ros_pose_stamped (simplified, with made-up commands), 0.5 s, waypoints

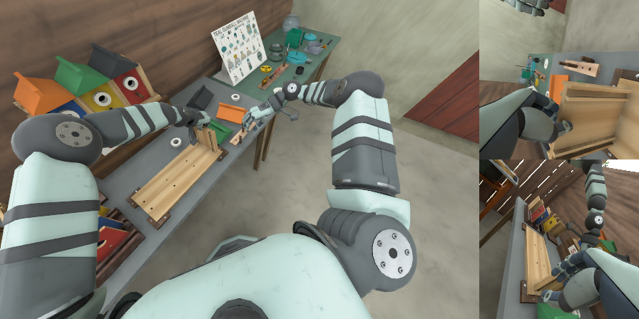R 522 -230 958, 1 34 -94, 2 94 34, 24, tips 13 21 104, 18 58 106, 3 58 105, -10 58 102. L 634 -43 921, 36 16 -92, -37 93 2, 4, tips 15 -35 104, 18 -53 106, 4 -50 104, -9 -32 50. Base. Camera 116 -25 1445, 50 -19 -85, -35 -94 0
right_pose: {position: {x: 0.5225, y: -0.2300, z: 0.9576}, orientation: {x: 0.013, y: 0.985, z: 0.174, w: 0.003}}
right_gripper: {position: 0.0239}
right_thumb: {thumb_x: 0.0129, thumb_y: 0.0211, thumb_z: 0.1045}
right_index: {index_x: 0.0176, index_y: 0.0575, index_z: 0.1055}
right_middle: {middle_x: 0.0034, middle_y: 0.0576, middle_z: 0.1055}
right_ring: {ring_x: -0.0104, ring_y: 0.0577, ring_z: 0.1023}
left_pose: {position: {x: 0.6343, y: -0.0428, z: 0.9214}, orientation: {x: -0.185, y: 0.961, z: 0.047, w: 0.199}}
left_gripper: {position: 0.0037}
left_thumb: {thumb_x: 0.0146, thumb_y: -0.0351, thumb_z: 0.1039}
left_index: {index_x: 0.0176, index_y: -0.0527, index_z: 0.1060}
left_middle: {middle_x: 0.0039, middle_y: -0.0502, middle_z: 0.1044}
left_ring: {ring_x: -0.0087, ring_y: -0.0320, ring_z: 0.0495}
base: {forward: 0.0000, left: 0.0000, turn_left: 0.000}

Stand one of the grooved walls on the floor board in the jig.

right_pose: {position: {x: 0.5229, y: -0.2299, z: 0.9577}, orientation: {x: 0.013, y: 0.985, z: 0.173, w: 0.002}}
right_gripper: {position: 0.0243}
right_thumb: {thumb_x: 0.0128, thumb_y: 0.0202, thumb_z: 0.1045}
right_index: {index_x: 0.0176, index_y: 0.0576, index_z: 0.1054}
right_middle: {middle_x: 0.0034, middle_y: 0.0574, middle_z: 0.1053}
right_ring: {ring_x: -0.0104, ring_y: 0.0576, ring_z: 0.1023}
left_pose: {position: {x: 0.6333, y: -0.0406, z: 0.9027}, orientation: {x: -0.184, y: 0.962, z: 0.050, w: 0.196}}
left_gripper: {position: 0.0000}
left_thumb: {thumb_x: 0.0161, thumb_y: -0.0587, thumb_z: 0.0922}
left_index: {index_x: 0.0173, index_y: -0.0403, index_z: 0.1014}
left_middle: {middle_x: 0.0042, middle_y: -0.0386, middle_z: 0.0987}
left_ring: {ring_x: -0.0087, ring_y: -0.0321, ring_z: 0.0494}
base: {forward: -0.0006, left: -0.0003, turn_left: 0.000}
